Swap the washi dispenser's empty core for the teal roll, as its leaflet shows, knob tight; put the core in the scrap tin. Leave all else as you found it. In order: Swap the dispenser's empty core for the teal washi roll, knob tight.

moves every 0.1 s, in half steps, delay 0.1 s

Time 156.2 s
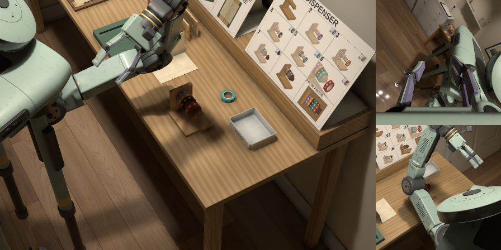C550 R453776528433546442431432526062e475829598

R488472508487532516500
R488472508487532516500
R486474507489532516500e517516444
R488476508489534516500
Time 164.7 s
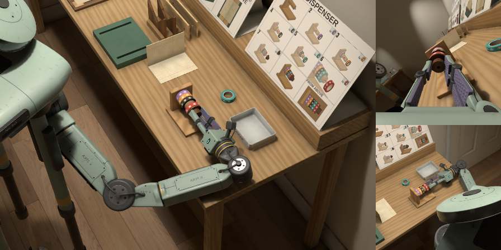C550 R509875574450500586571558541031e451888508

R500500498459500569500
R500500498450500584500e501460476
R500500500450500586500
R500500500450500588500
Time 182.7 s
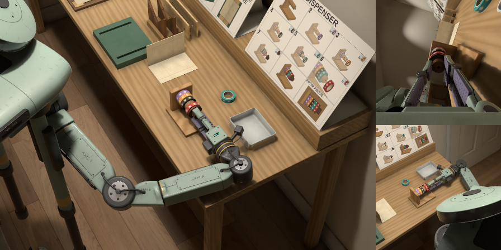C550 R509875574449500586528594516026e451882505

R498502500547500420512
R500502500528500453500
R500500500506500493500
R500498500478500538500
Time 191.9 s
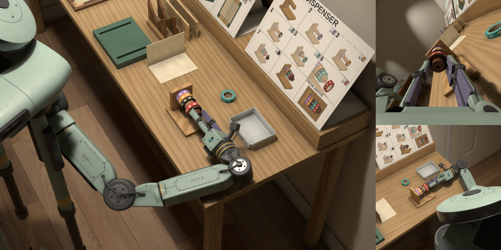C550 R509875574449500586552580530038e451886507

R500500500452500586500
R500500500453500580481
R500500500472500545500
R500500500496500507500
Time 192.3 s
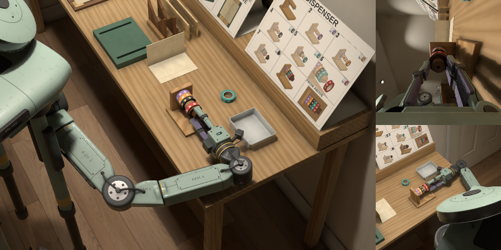C550 R509875574449500586493600496036e452878503

R500500500522500462500e499514506
R500500500541500429500
R500500500550500414500
R500500500550500414500
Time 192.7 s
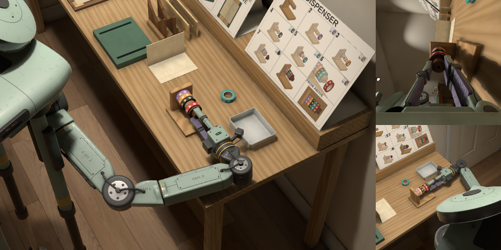C550 R509875574449500586513599508026e451880504

R500502500550502412490e498536520
R500502500547500420512
R500500500528500455500
R500500500503500495500
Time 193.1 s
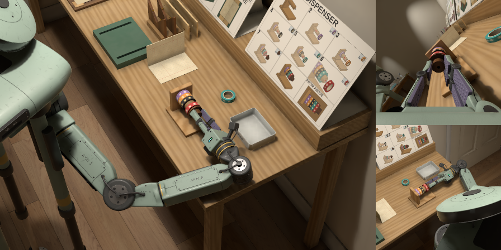C550 R509875574449500586566564539026e451888509

R500500500478500538500
R500500500459500569500
R500500498452500584500
R500498500450500586500e499458475
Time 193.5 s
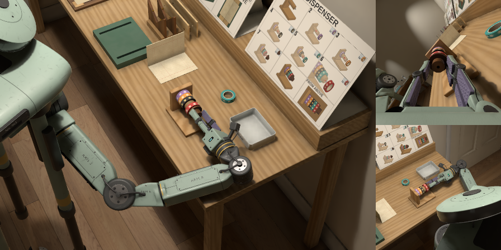C550 R509875574449500586551580530038e451886507

R502500500450500588500
R502500500453502580481
R500500500472502547500
R500500500496500507500
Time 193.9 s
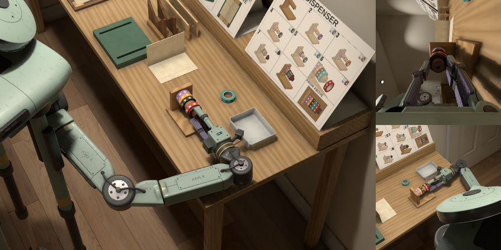C550 R509875574450500586493600496037e451878503

R500500500522500464500
R500502500539500430500
R500502500548500414500e500536518
R500502500550500412500
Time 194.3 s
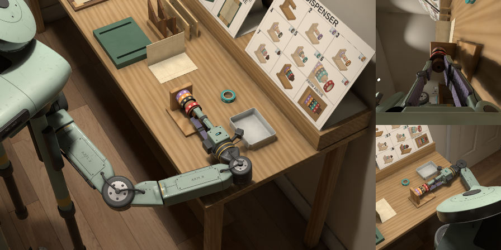C550 R509875574450500586513599507026e451881504

R500502500550500414490
R500502500547500420511
R500502500528500453500
R500502500504500493500
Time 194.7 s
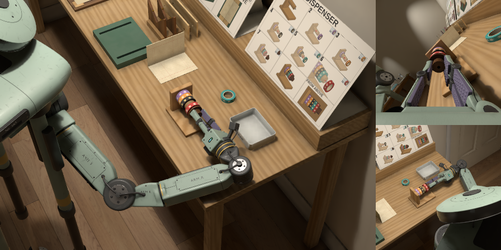C550 R509875574450500586566565538026e451888509

R500498500478500538500e499480485
R500498500459500571500
R500500500452500584500
R500500500450500586500
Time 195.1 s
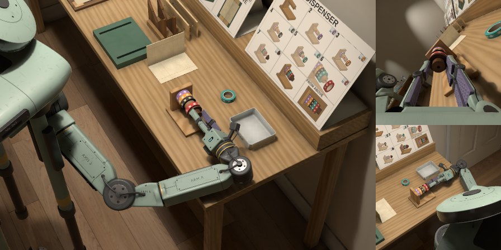C550 R509875574449500586551580530037e451886507

R500500500450500586500e500456478
R502500500453500580482
R500500500474500546500
R500500500496500507500
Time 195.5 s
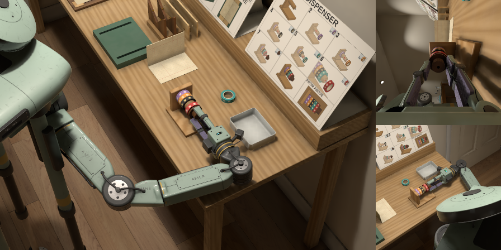C550 R509875574449500586493600496036e452877503

R500500500522500462500
R500500500541500429500
R500500500548500416500
R500500498550502412500
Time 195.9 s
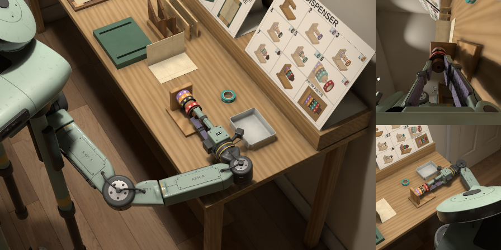C550 R509875574449500586513599507026e452881504

R500502498550500414490e498532518
R500502500547500420511
R500502500528500453500
R500500500506500493500
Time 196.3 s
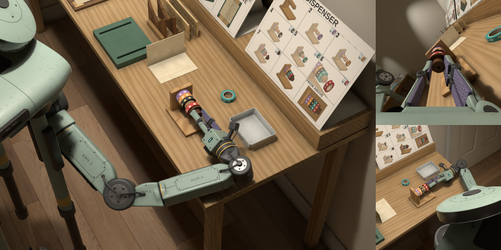C550 R509875574450500586566565538027e451888508

R500498500478500538500
R500498500459500571500
R500500500452500584500
R500500500450500588500
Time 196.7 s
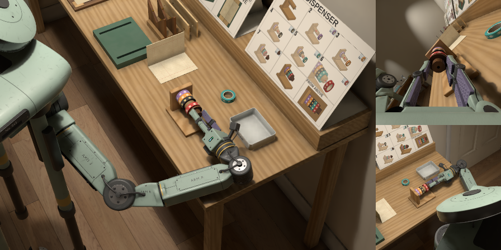C550 R509875574450500586552580530037e451886507

R500500500450500588500e501454476
R502500498454500578482
R500500498472500547500
R500500500493500513500
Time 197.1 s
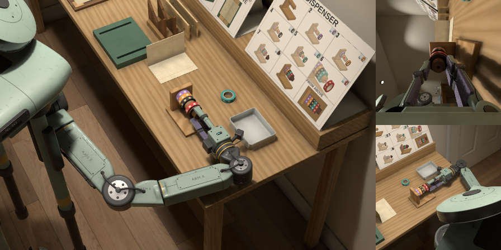C550 R509875574449500586493600496037e452877503

hold
hold
R500500500500500498500
hold
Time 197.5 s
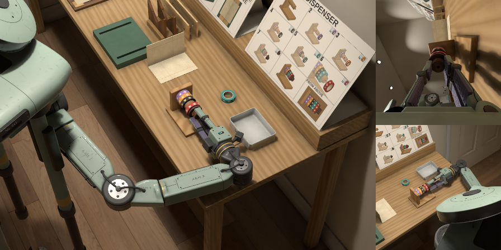C550 R509875574449500586487599493026e452877502

R500500500500500498490
hold
hold
R500500500519500465500
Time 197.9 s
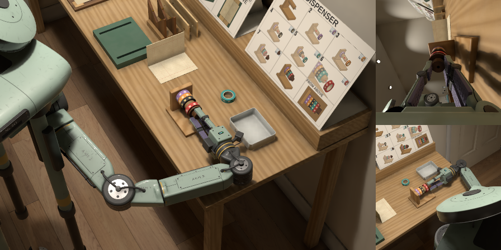C550 R509875574449500586488599493025e452877502

R500500500541500429500
R500500500550500414500
R500500500550500412500
R500500500550500416500e500532520
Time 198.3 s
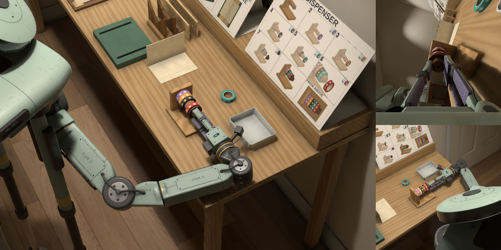C550 R509875574449500586529594517025e451883505

R500500500546500422512
R500500500528500455500
R500500500506500493500
R500500500478500538500
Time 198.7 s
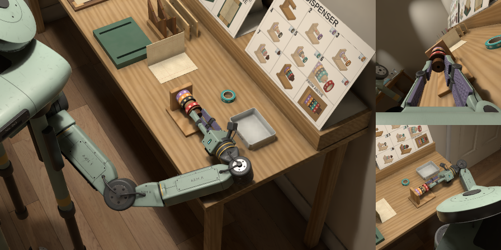C550 R509875573449500586570559541030e452889509

R500498500459500569500
R500500500452500584500
R500500500450500586500e499460475
R500500500450500588500
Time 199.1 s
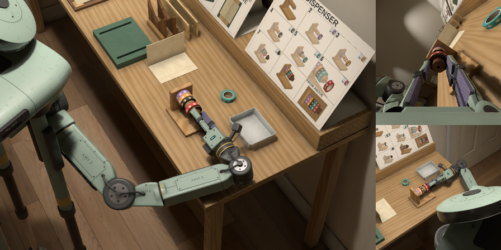C550 R509875574449500586539589523037e451885506

R500500500453500580481
R500500500472500547500
R500500500497500505500
R500500500522500462500
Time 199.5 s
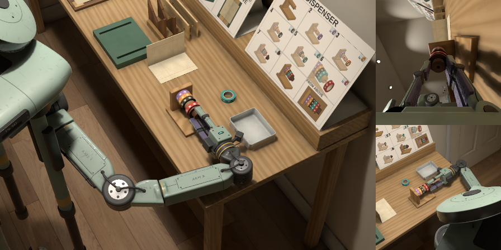C550 R509875574449500586487599492032e452877503

R500502500541500431500e497530514
R500502500548500416500
R500500500550502412500
R500502500550500414490
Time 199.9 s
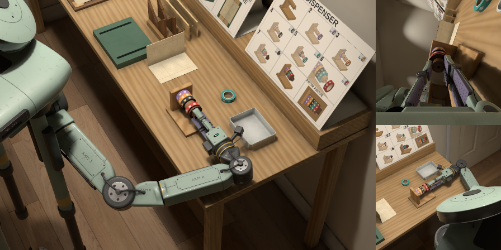C550 R509875573449500586529594517026e452882505

R500502500547500420512
R500500500528500455500
R500500500503500495500
R500500500478500538500
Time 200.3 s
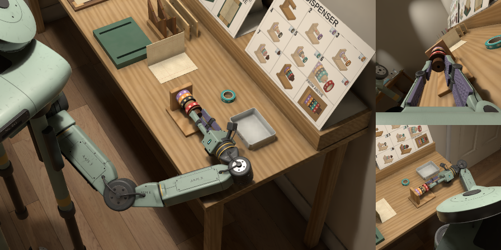C550 R509875573450500586570559541031e451890510

R500500500459500571500e498468477
R500500500452500586500
R500498500450500586500
R502500500450500588500
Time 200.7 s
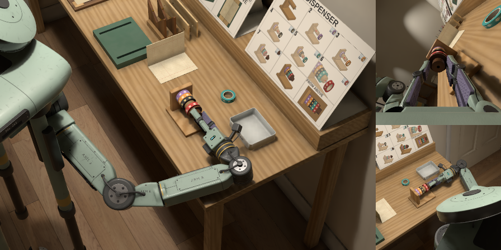C550 R509875573449500586538590522038e451884506

R502500500453500580481e500454480
R500500500472500545500
R500500500496500507500
R500500500522500462500
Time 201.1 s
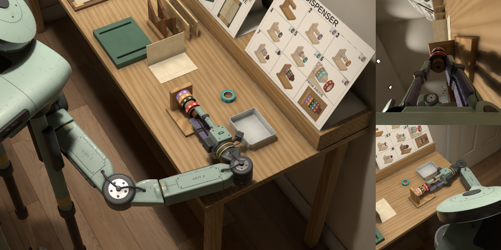C550 R509875574449500586487599492032e452876502

R500502500541500429500
R500502500550500414500
R500502500550502412500
R500502500550502414490
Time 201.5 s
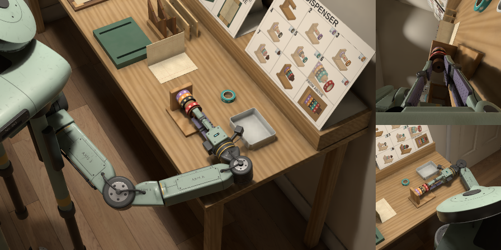C550 R509875574449500586529594517026e452883505

R500502500546500422512
R500502500528500453500
R500500500504500493500
R500498500478500538500e499480485
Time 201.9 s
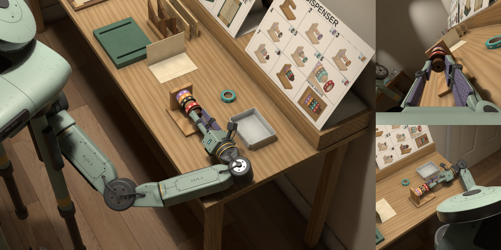C550 R509875573450500586570559541032e451890510

R500498500459500571500
R500500498452500584500
R500500500450500586500
R502500500450500588500e500456478
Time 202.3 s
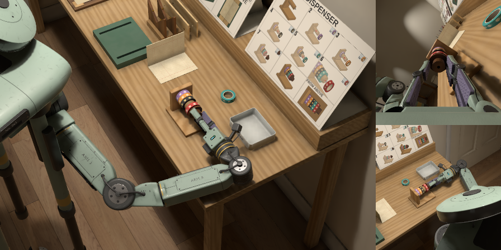C550 R509875573450500586538590523038e451885506

R502500500453500580481
R500500498472500545500
R500500500496500507500
R500500500522500462500
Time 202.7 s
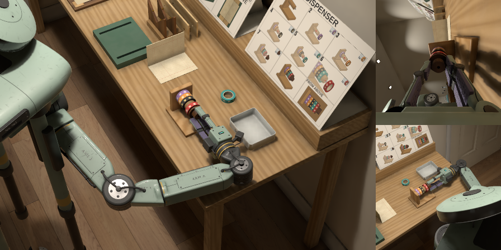C550 R509875573449500586487599492031e452877503

R500500500541500431500
R498500500548500416500
R498502500550500412500e498536518
R500502500550500412490
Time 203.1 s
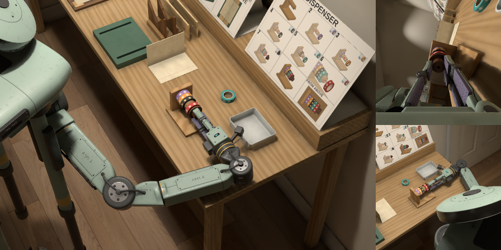C550 R509875573450500586528594516026e451883506

R500502500547500420512
R500502500528500455500
R500502500503500496500
R500498502478500538500
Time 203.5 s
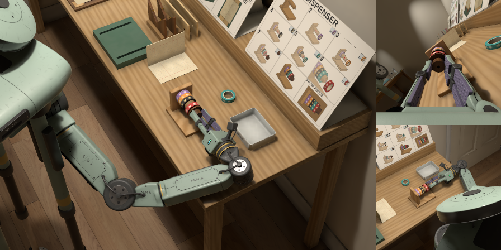C550 R509875573450500586570558541030e451889509

R500498502459500569500
R500500500452500584500e499462475
R500500498450500588500
R500500498450500586500
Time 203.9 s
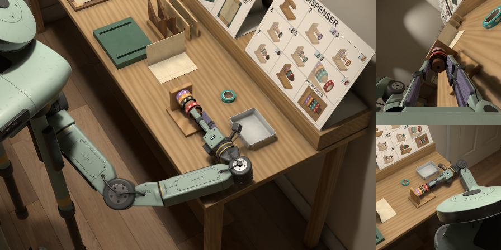C550 R509875574450500586538590522038e451884506

R500500500453500580481
R500500500472500547500
R500500500496500507500
R500500500522500462500
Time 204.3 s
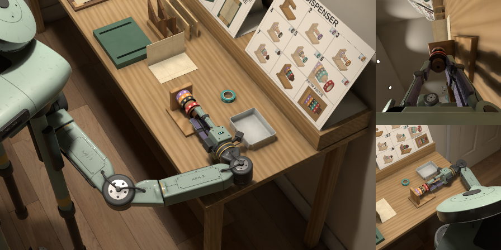C550 R509875573449500586487599492031e452877503

R500500500541500429500
R500500500550500416500e498536518
R500500500550500412500
R500500500550500412490
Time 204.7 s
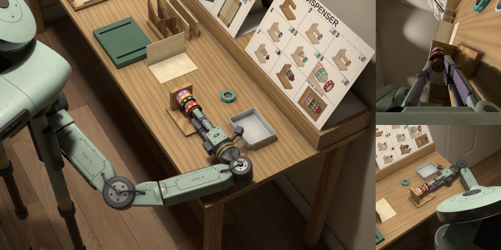C550 R509875573449500586528595516026e451883505

R500500500546500422512
R500500500528500453500
R500500500505500495500
R500500502480500539500
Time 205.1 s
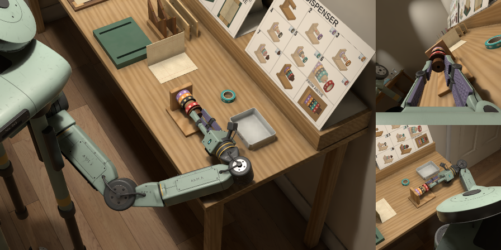C550 R509875573450500586570559541030e452889510

R500500500459500571500e498470477
R500498500450500584500
R500500498450500586500
R500500500450500588500
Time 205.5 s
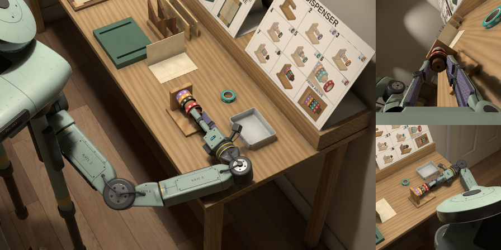C550 R509875573450500586538590522038e451884506

R500500500453500580481e500456480
R500500500472500547500
R500500500494500511500
hold
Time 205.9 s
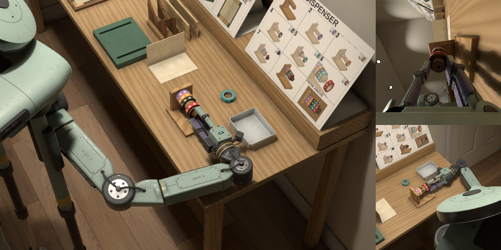C550 R509875573449500586487599492032e452877502

hold
hold
hold
R500502500520500463490
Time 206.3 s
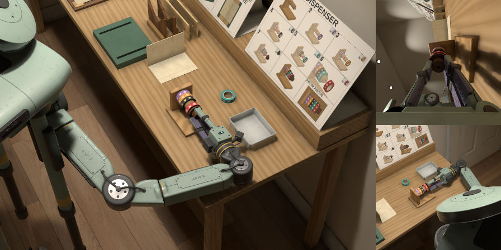C550 R509875573449500586488599493026e452877503

R500502500541500429500
R500502500550500414500
R500502500550502414500
R500502500550500412500
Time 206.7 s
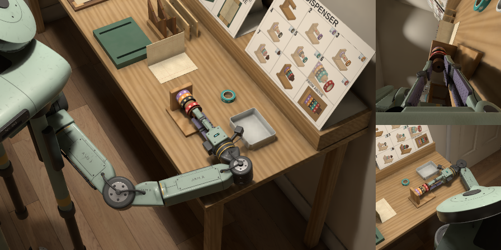C550 R509875573449500586528595516025e452883506

R500500500547500420512e502528521
R500500500528500453500
R500500500506500493500
R500500500478500538500
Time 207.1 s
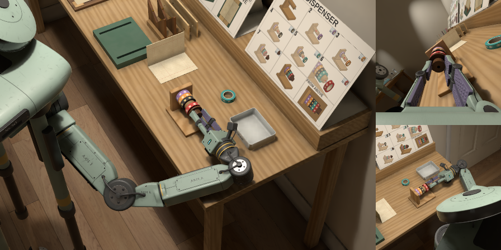C550 R509875573450500586570559541031e451889509

R502500500459500571500
R500498500450500586500
R500500500450500588500e499460475
R500500500450500588500
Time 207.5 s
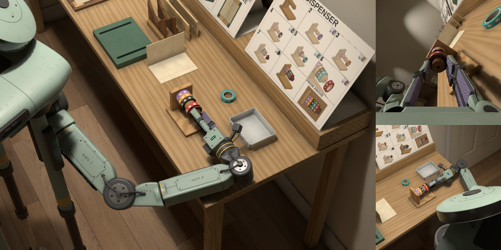C550 R509875573449500586538590522037e451885507

R502500498453500580481
R502500498472500545500
R500500500494500507500
R498500502522500462500
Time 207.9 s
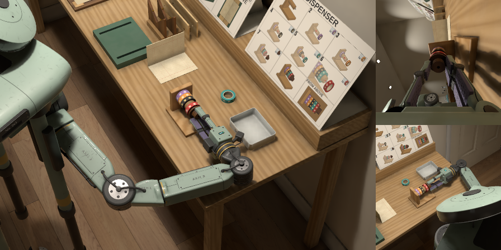C550 R509875573449500586487599492030e452877503

R498502500541500429500
R498502500550500414500e498538518
R498502500550500412500
R498502500550500412490
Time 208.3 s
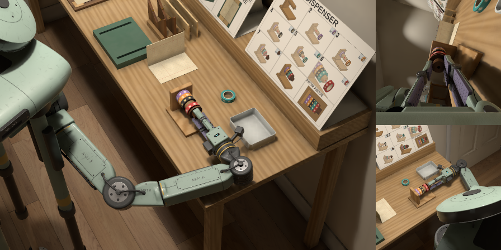C550 R509875573450500586528595516026e451883506

R498502502547500420512
R500502502528500453500
R500502502504500493500
R500500500478500536500
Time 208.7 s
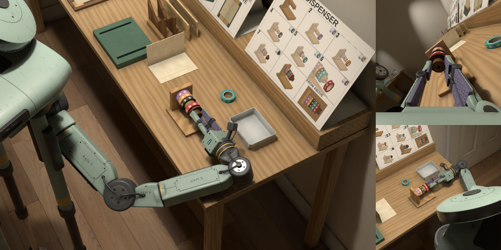C550 R509875573450500586570559541030e451890510

R500498500459500569500e500468478
R500498498452500586500
R500500498452500586500
R500500500450500588500
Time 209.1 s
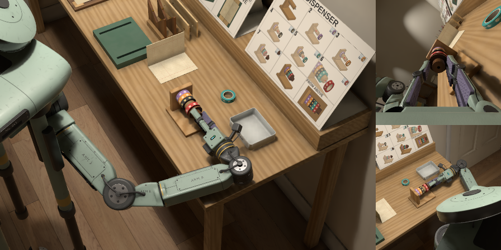C550 R509875573450500586538590522038e451885506

R502500500454500578481
R502500500472500547500e500470488
R500500500497500505500
R500500500522500462500
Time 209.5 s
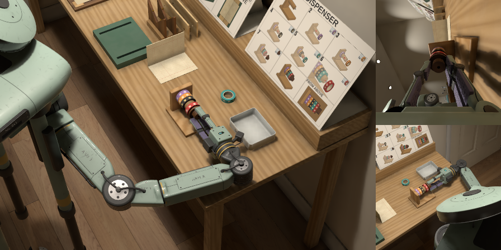C550 R509875573450500586487599492031e452878503

R498500500541500431500
R498500500547500418500
R498500500550500412500
R498500500550500412490
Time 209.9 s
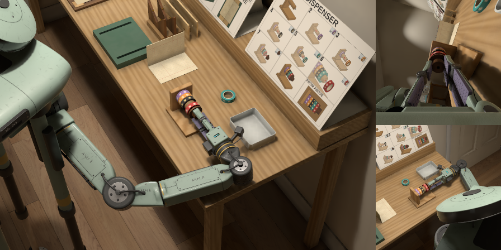C550 R509875573450500586528595516025e451883506

R500502500547500420500e502528521
R501502496529500449500
R501500494510500482500
hold
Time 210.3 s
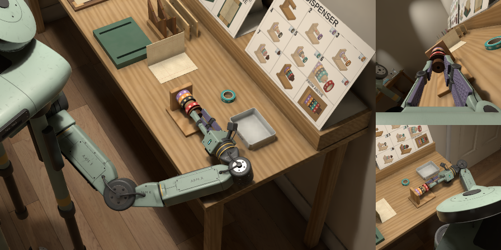C550 R509875573450500587571557541025e451889510

hold
hold
Re503506507
Re505518517
Re505528526
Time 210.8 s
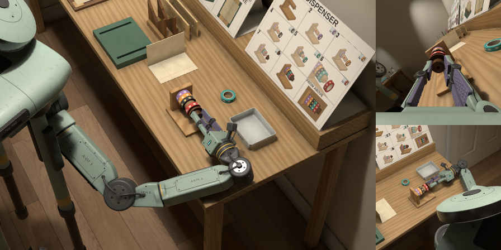C550 R510875573450500587572556541025e452890510

Re506530530
Re506528532
R503504495
R509504486
